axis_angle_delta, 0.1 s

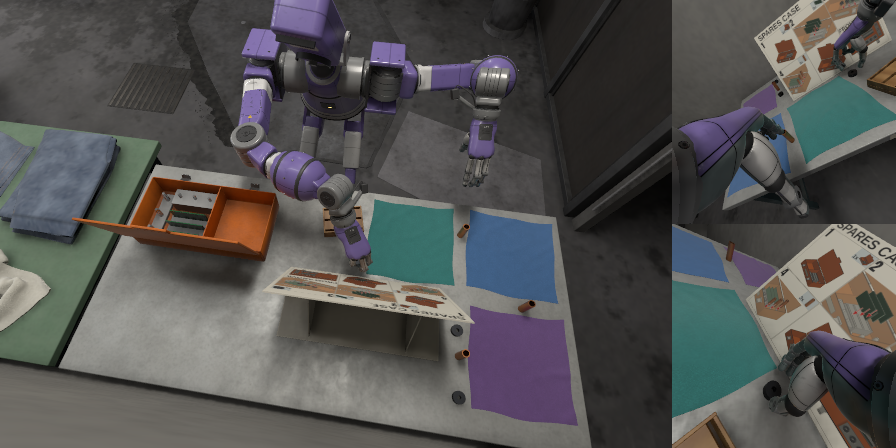R 621 170 43, 0 0 -100, 82 58 0, 41, tips 15 19 124, 23 75 125, 6 75 125, -10 40 66. L 355 438 157, 0 0 -100, -100 -10 0, 96, tips 15 12 123, 21 -106 124, 4 -106 125, -13 -107 122. Base. Camera 1001 157 955, -46 -6 -89, -14 99 1

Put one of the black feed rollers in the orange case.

right position: 0.0 0.0 -0.3; gripper: 4.2; thumb: 0.0 0.0 0.0; index: 0.0 0.0 0.0; middle: 0.0 0.0 0.0; ring: 0.0 0.0 0.0
left position: 0.0 0.0 0.0
base: 0.0 0.0 0.0
